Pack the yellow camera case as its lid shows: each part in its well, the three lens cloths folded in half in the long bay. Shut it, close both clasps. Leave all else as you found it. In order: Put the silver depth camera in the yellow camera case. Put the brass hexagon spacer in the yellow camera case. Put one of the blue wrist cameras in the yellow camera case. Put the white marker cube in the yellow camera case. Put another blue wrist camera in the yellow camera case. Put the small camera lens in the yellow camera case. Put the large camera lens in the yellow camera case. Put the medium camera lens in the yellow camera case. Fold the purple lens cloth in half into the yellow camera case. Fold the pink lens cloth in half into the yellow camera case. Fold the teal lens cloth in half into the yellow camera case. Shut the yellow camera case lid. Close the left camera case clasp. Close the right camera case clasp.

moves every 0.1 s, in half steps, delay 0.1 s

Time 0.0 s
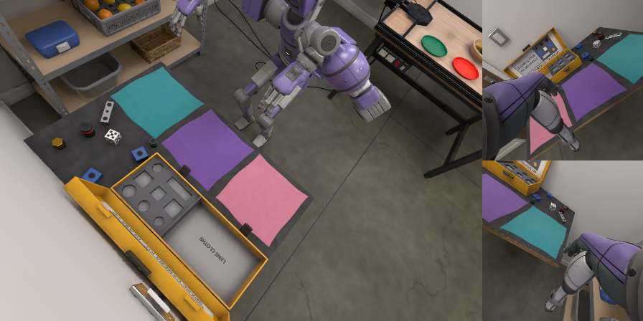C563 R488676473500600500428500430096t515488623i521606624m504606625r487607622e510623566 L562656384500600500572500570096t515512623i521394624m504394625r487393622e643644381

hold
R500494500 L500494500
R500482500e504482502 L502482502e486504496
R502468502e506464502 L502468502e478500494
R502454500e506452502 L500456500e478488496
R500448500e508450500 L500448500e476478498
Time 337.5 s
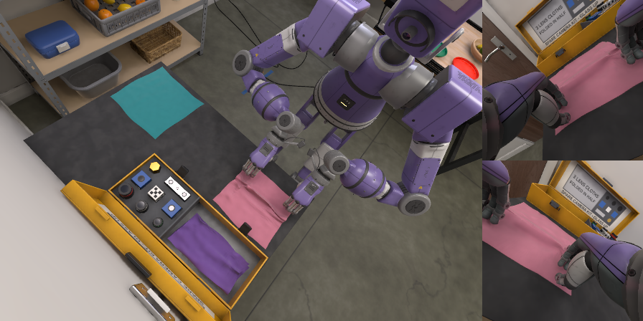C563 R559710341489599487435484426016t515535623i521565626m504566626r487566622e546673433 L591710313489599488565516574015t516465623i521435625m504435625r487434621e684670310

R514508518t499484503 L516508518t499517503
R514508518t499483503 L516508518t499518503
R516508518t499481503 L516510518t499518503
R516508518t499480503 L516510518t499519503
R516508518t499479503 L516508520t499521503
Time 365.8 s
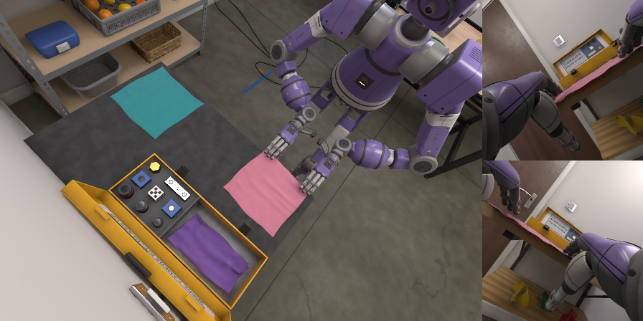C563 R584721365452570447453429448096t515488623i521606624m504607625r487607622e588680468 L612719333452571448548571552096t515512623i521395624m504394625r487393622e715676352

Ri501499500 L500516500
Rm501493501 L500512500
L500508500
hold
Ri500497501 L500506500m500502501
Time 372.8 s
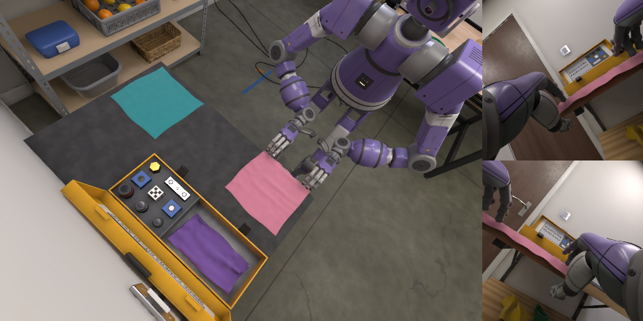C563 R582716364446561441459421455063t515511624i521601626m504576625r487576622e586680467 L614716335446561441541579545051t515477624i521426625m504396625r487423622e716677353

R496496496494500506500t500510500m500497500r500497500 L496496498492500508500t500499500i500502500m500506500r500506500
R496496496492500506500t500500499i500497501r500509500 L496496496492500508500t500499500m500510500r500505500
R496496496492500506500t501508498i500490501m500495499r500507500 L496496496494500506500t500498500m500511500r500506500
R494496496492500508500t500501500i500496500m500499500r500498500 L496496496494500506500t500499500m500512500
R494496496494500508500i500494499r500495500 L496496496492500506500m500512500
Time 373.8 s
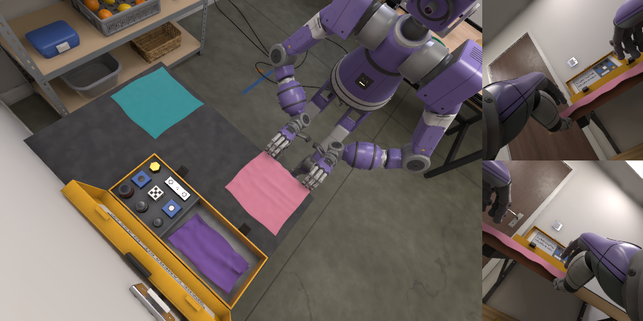C563 R579713361440546434470411466038t515524624i521584626m504569625r487570622e587681463 L611713333440545434530589533032t515476624i521431625m504427626r487430622e711679354

Ri500488500 L498500500498500502500m500501500
Rt501509498i500497499m500496499r500499500 L500500500t500493498i499504499m500506499
Rt500501500i500498500m501500500r501500500 Lt500503500i500498500m500505500
Rt500499500i500497500m500501500r500501500
Rr500501500
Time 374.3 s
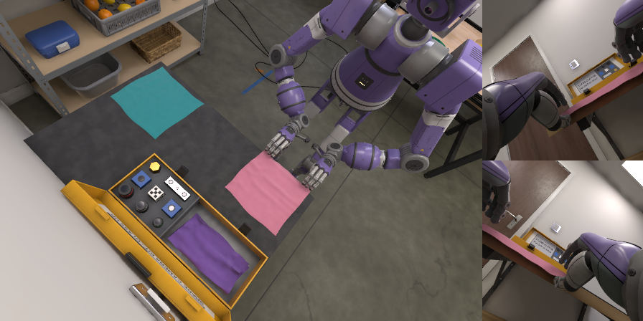C563 R579713361439544434471410467027t515529623i521573625m504567625r487569622e587681463 L611713333439543433529590531022t515470623i521435625m504430625r487430622e711679354

hold
hold
hold
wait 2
R500504500 L500504500
R500508500 L500508500
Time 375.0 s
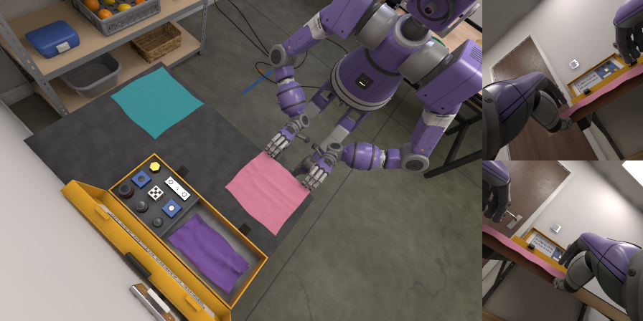C563 R579713361439544434471410467030t515525624i521569625m504569625r488570622e587681463 L611713333439543433529590532030t515476624i521431625m504431625r487430622e711679354

R500510498 L498510498
R498508498 L496508496
R496504496 L494506494
R494500494 L494502492
R494500492 L494500492
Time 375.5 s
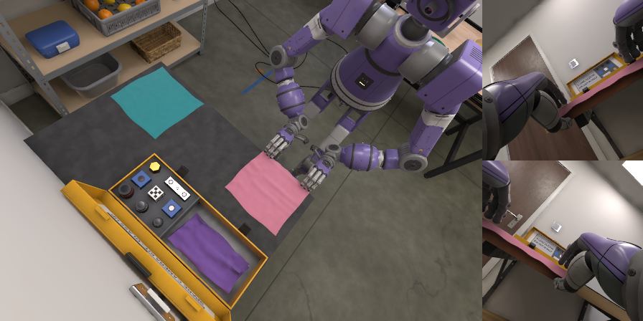C563 R578714360439544434471410467030t515525624i521569625m504569625r488570622e587681462 L610715332439543433529590532030t515476624i521431625m504431625r487430622e709680354

R494500494t500502500i500497500m500498500r500497500 L494498494t500499500i500502500m500503500r500504500
R498498498t500504500i500495500m500495500r500495500 L496496498t500497500i500504500m500505500r500506500
R500494502i500495500r500495500 L500494500i500504500m500505500r500506500
R504494504t500504500i500495500m500495500r500495500 L502494502t500497501i500504500m500505500r500506500
R504494504t500503500i500495500m500495500r500495500 L504494504t500497501i500504500m500505500r500506500
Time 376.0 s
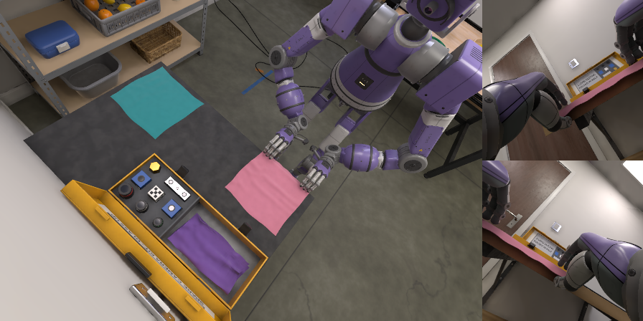C563 R578713360439544434471410467021t515529624i521564625m504564625r488565622e587681462 L609714331439543433529590532023t515473624i521435625m504436625r487436622e709679354

R504494502t500503500i500495500m500495500r500495500 L504494504t500497500i500504500m500505500r500506500
R502494502t500503500i500495500m500495500r500495500 L502494502t500495500i500504500m500505500r500506500
Rt500503500i500494500m500495500r500495500 L500496502t500495500i500504500m500505500r500506499
Rt500504500i500494500m500495500r500495500 Lt500495500i500505500m500505500r500506499
Rt500504500i500494500m500495500r500494500 Lt500495500i500505500m500505500r500506500
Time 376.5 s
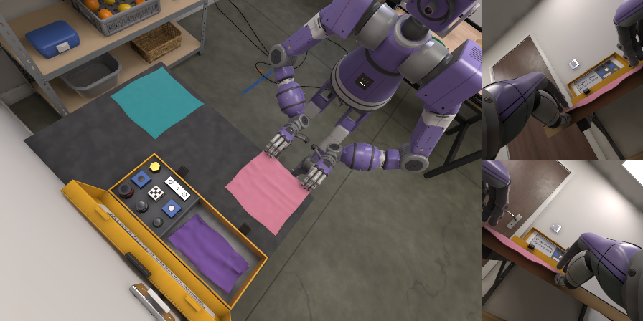C563 R578712360439544434471410467008t515533624i521555626m504557625r488557622e586681462 L610712332439543433529590532009t515467625i521441625m504444626r487446621e710679354

Rt500504500i500494499m500495500r500494500 L500500500t500495500i500505500m500505500r500505500
Rt500504500i500494499m500495500r500494500 Lt500495500i500505500m500506500r500505500
Rt500504500i500495499m500495500r500494500 Lt500495500i500505500m500506500r500504500
Rt500505500i500495499m500494500 Lt499494500i500505500m500506499
R500502500t500506500 Lt500494500i500506499m500503499
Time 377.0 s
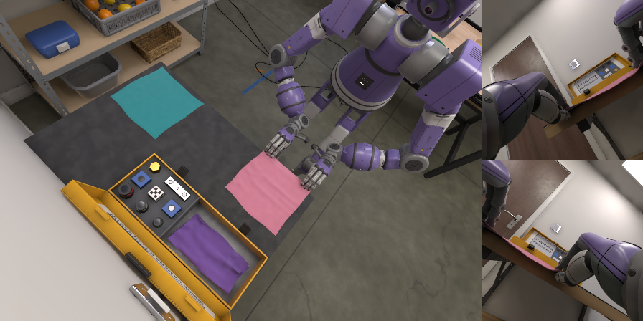C563 R578712360439544433471410468000t515536625i521550626m504552627r487548622e586681462 L610712332439543433529590531000t515461625i521447626m504449627r487453622e710679354

Rt500507500m500497499 Lt500492499i500506498m500502498
Rt501507498m501495498 Li499504499m500504498
Rt502514495i499492497m501492496 Lt501487495i498509497m500507497
Rt503525489i498485493m501489494 Lt502476489i498516493m501511495
Rt505536482i497479489m502486492 L500502498t504466482i497523490m501514493
R500496500 L502496498t504465482
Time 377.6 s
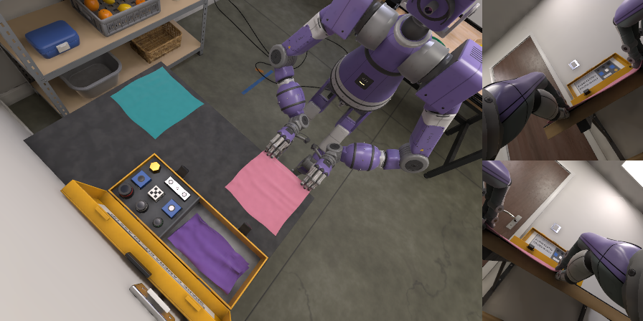C563 R578712360439543433471410468000t514539625i521550625m503549626r487547622e587681462 L610712332439542433529591531000t515459625i524448626m504449627r487453622e710679354

R498484500i497480490m503488494 L502486500i494521490
R496470498502500498500t506532484 L500472496504498498500
R494460496504500494500 L496460492506498494500
R490454492508502492500 L494454488508500490500e516484478
R486452490512502490500e478488508 L492450486512500488500e514482476
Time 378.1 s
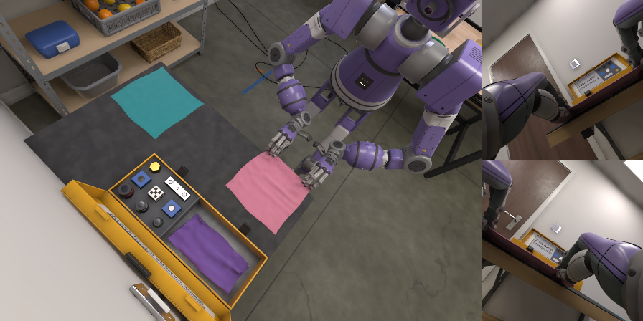C563 R578707360441546434469411466000t514541624i522548625m507549627r487547622e585680464 L609707331440546434530589534000t516458625i523449626m508449627r487453622e712678352

R486450490512500490500 L492450486512500488500e512484480
R488454490512500490500 L492454488510500490500e508488484
R490464492510500492500 L494464490508500492500e504492486
R494476496506500496500 L496476492506498494500e500494490
R496486498502500498500 L500488494e500496494
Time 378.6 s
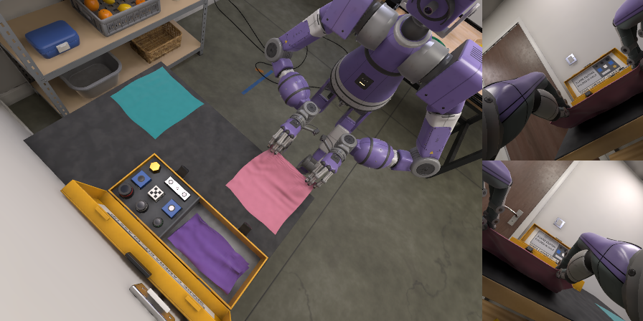C563 R576695357446558440461419457000t515541624i522549625m507549627r487547622e580677465 L607695329445558440539581543000t516457625i523449626m508449627r487453622e715674347

Le502498498
L502500498
hold
hold
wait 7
R494492498504500498500 L498492494504500496500
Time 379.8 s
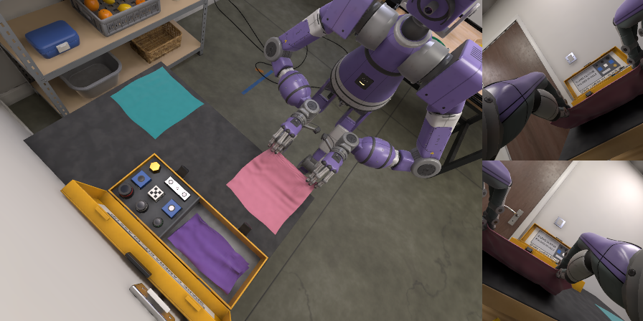C563 R576694357446559440460419456000t515542624i522549625m507549627r487547622e580677465 L607694329446559440539581544000t516457625i523449626m508449627r487453622e715674347

R490482494506500494500 L494480492506500494500
R484468490510500490500 L488468488510500492500
R480458488512500488500 L484458484514500488500
R478450484514498486500 L482450480516500486500
R476446482516498484500 L480446480518500486500
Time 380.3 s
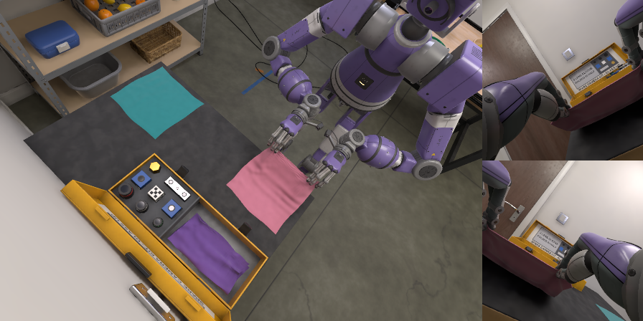C563 R572686354453569445453428449000t515542624i522549625m507549627r487547622e576676463 L603685326451569447546572552000t516457624i523449626m508449627r487453622e712673343

R474446482516496482500e460482466 L480446480520500486500e462486462
R476446482516496482500e458478460 L480446482520500486500t504468483
R476446482516498484500e462478456 L480448482518502486500
R476446482516498484500e464478450 L480446480518502484500
R476446480516498484500e464474448 L478446480518500484500
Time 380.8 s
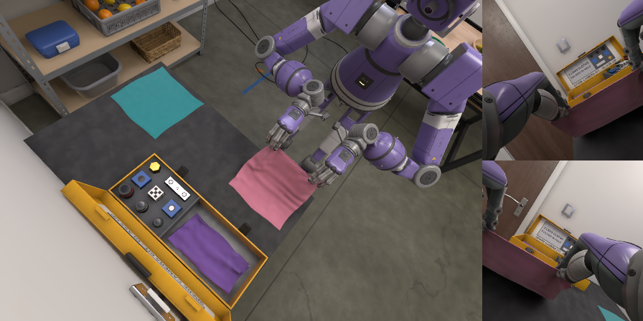C563 R567672349466583455445444438000t515542624i522549625m507549627r487547622e566670452 L598672321460583461554556562000t515457624i523449626m508449627r487453622e700669333

R474448480516498484500 L478446480518500486500
R474444480514498484500 L476444478518500488500
R476448480514498484500 L478450478516502488500
R474446478514500486500 L476448478516502488500
R474446478514500486500 L474446478516500488500
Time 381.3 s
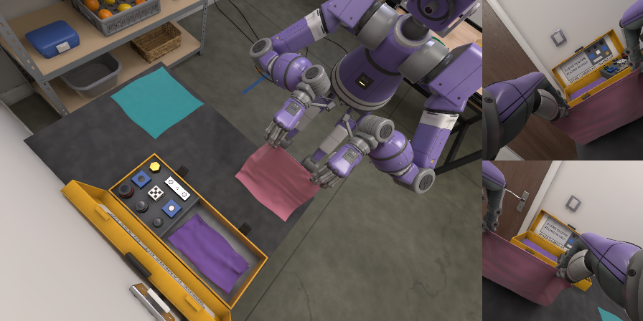C563 R561658344479592467439461431000t515543624i522550625m507549627r487547622e559663437 L592658317470592475561539570000t515456624i523449626m508449627r487453622e684662325

R474450478512500486500 L474448478514500490500
R474448478512498486500 L476448476514500490500
R474448478512498486500 L476448476516500490500
R474450478512500486500t504530484 L474450476516500490500
R472450478512500486500 L474450476514502490500
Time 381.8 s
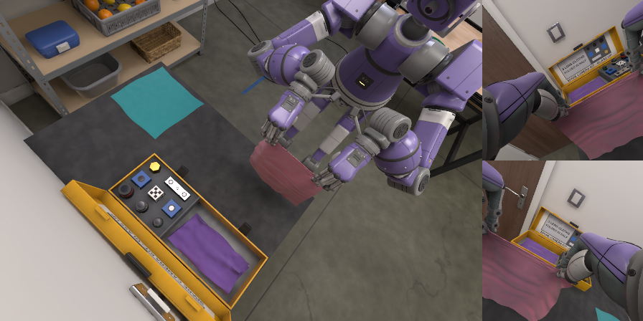C563 R555646339491597477436476427000t515543624i522550625m507549627r487547622e555654425 L586646311478597488563524574000t515456624i523449626m508449628r487453622e671654321

R474450478512500488500 L476450478514502490500e452446484
R474450478512500488500 L476450478514500490500e454444486
R476454480512500488500 L478454478514500490500
R482464484508500490500 L482466484510500492500
R488478490504500494500 L488478488506500496500
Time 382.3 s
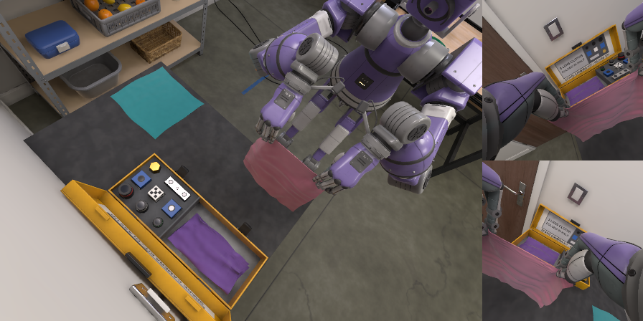C563 R549633333503599488434493425000t515543624i522550626m507550627r487547622e553639411 L580633306488599501566507575000t515456624i523449626m508449628r487453622e656639318

R494488496502500498500 L494488494
L500496498502500500500
hold
R500500500 L500500500
hold
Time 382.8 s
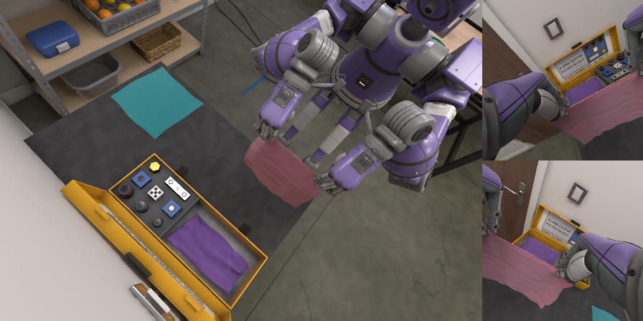C563 R548632333504599489434495425000t515543624i522550626m507550627r487547622e553638409 L579632305489599503566505575000t515456624i523449626m508449628r487453622e655637317

hold
hold
hold
hold
hold
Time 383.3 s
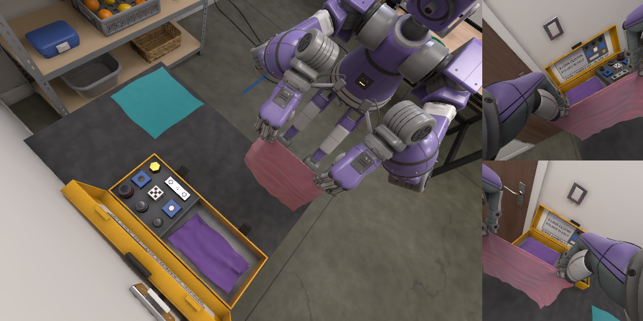C563 R548632333504599489434494425000t515543624i522550626m507550627r487547622e553638409 L579632305489599503566505575000t515456624i523449626m508449628r487453622e655637317

hold
hold
hold
hold
hold
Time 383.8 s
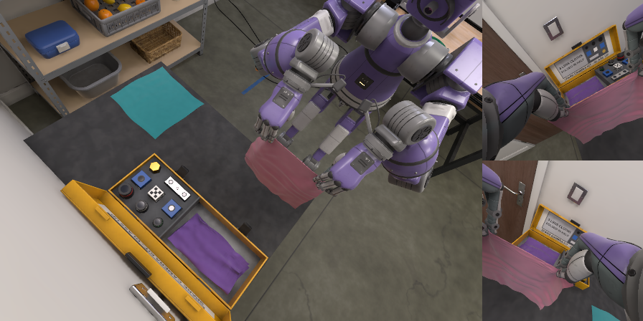C563 R548632333504599489434494425000t515543624i522550626m507550627r487547622e553638409 L579632305489599503566505575000t515456624i523449626m508449628r487453622e655637317

hold
hold
hold
hold
hold
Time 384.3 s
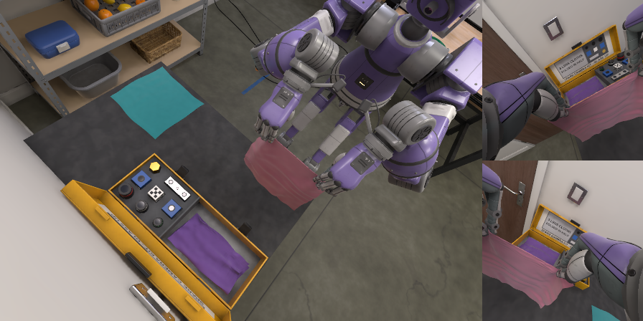C563 R548632333504599489434494425000t515543624i522550626m507550627r487547622e553638409 L579632305489599503566505575000t515456624i523449626m508449628r487453622e655637317

B503500500
B511500500
B524500500
B539501500
B550501500
B558501500
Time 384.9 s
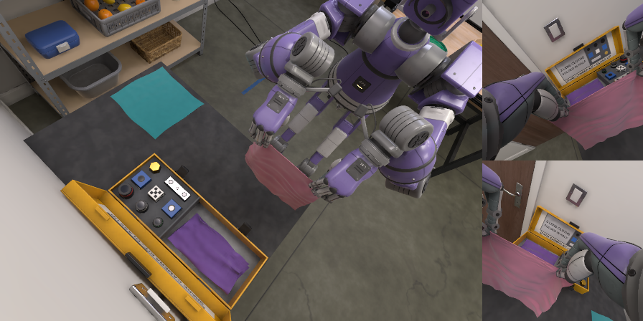C563 R540631324504599489434494425000t515543624i522550626m507550627r487547622e543638398 L572631297489599503566505575000t515456624i523449626m508449628r487453622e645637306

B560500500
B561501500
B555501500
B547501500
B537500501
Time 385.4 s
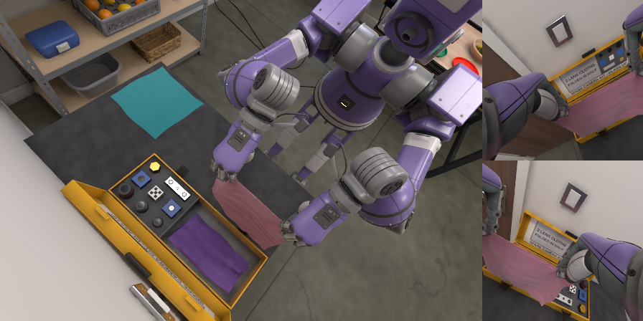C563 R519632300504599489434495425000t515543624i522550626m507550627r487547622e523638375 L551632272489599503566505575000t515456624i523449626m508449628r487453622e625637283

B523500501
hold
hold
B500500500
hold
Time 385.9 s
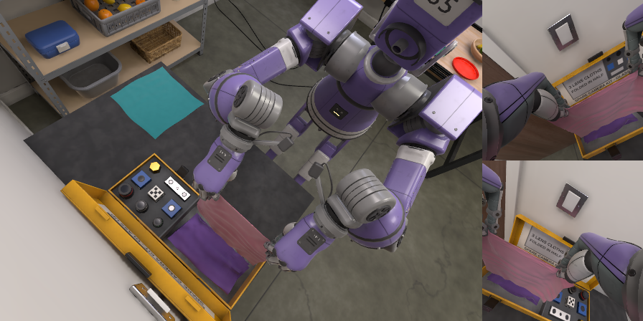C563 R515631294504599489435494425000t515543624i522550626m507550627r487547622e519638370 L546631267489599503566505575000t515456624i523449626m508449628r487453622e621637279

hold
hold
hold
hold
hold
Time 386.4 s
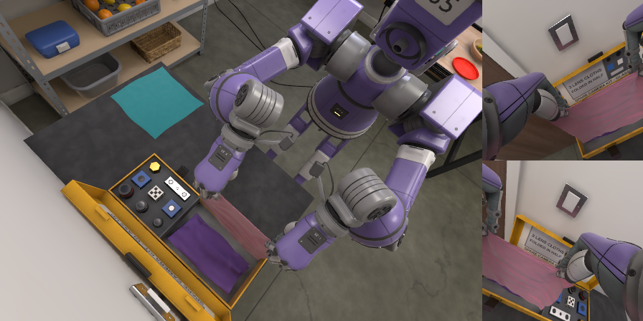C563 R514631294504599489435494425000t515543624i522550626m507550627r487547622e519638370 L546631266489599503566505575000t515456624i523449626m508449628r487453622e621637278

hold
hold
hold
hold
hold
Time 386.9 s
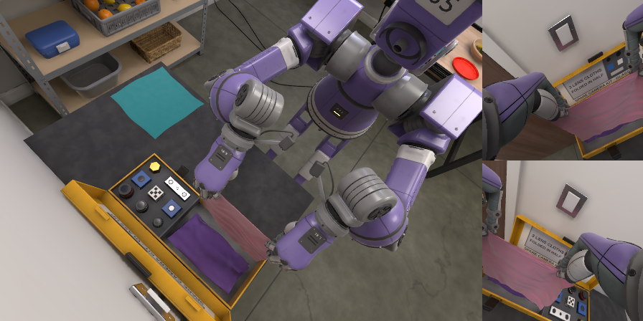C563 R514632294504599489435494425000t515543624i522550626m507550627r487547622e519638370 L546632266489599503566505575000t515456624i523449626m508449628r487453622e621637278

hold
hold
hold
hold
hold
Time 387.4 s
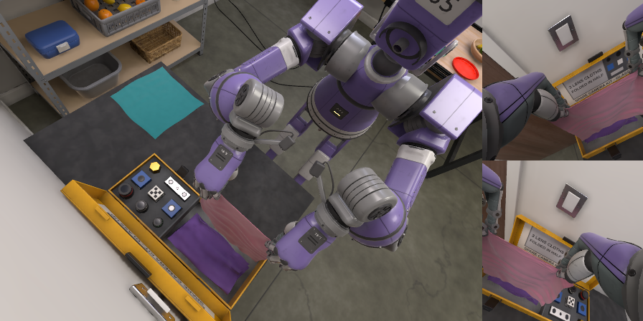C563 R514632293504599489435494425000t515543624i522550626m507550627r487547622e519638370 L546632266489599503566505575000t515456624i523449626m508449628r487453622e621637278

hold
hold
hold
hold
hold
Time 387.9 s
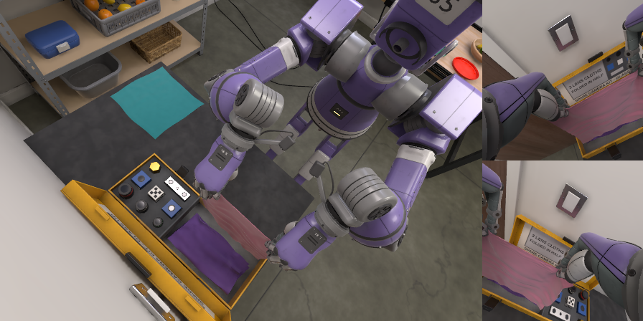C563 R514632293504599489435494425000t515543624i522550626m507550627r487547622e519638370 L546632266489599503566505575000t515456624i523449626m508449628r487453622e621637278

hold
hold
hold
hold
hold
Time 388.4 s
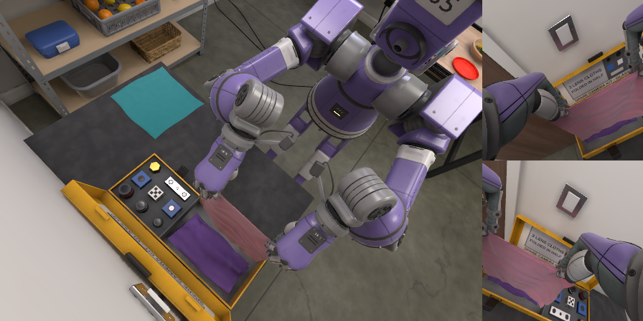C563 R514632293504599489434494425000t515543624i522550626m507550627r487547622e519638370 L546632266489599503566505575000t515456624i523449626m508449628r487453622e621637278

hold
hold
hold
hold
hold
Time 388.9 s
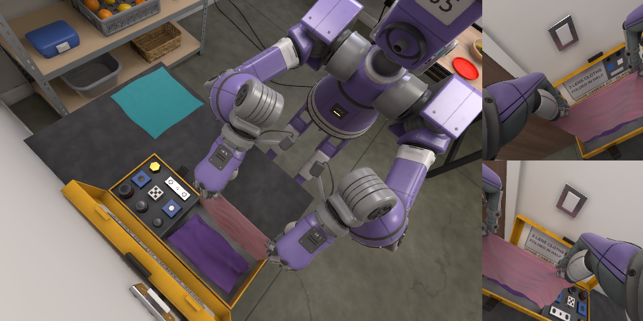C563 R514632293504599489434494425000t515543624i522550626m507550627r487547622e519638370 L546632266489599503566505575000t515456624i523449626m508449628r487453622e621637278

hold
hold
hold
hold
hold
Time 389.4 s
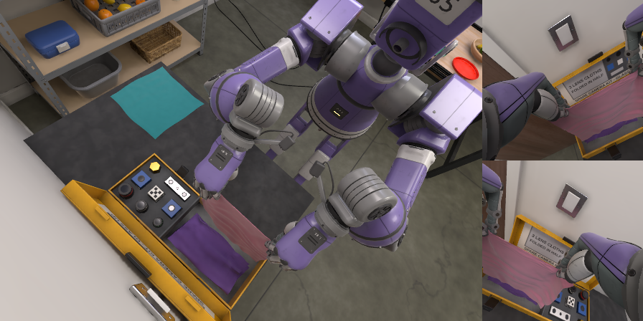C563 R514632293504599489434494425000t515543624i522550626m507550627r487547622e519638370 L546632266489599503566505575000t515456624i523449626m508449628r487453622e621637278

hold
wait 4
R500506500 L500506500
R500512500 L500512500
R502518500 L502518500
R502522500502500498500 L502522500502500498500
